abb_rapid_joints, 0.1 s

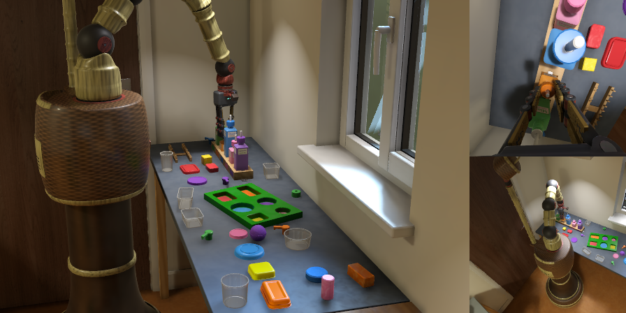R joints -23 41 32 81 0 26 -80, 585 233 889, 0 0 -100, -98 -21 0, 31. Torso joints 394. Camera -248 -2188 1633, 32 89 -32, 94 -34 0
MoveAbsJ [-22.6,40.7,31.6,81.3,0.3,25.8,-79.5], vmax, fine, tool0;
g_MoveTo 31.1;
Set_torso [393.7];

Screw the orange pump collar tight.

MoveAbsJ [-22.6,40.5,31.8,81.3,-0.1,25.8,-49.2], vmax, fine, tool0;
g_MoveTo 25.2;
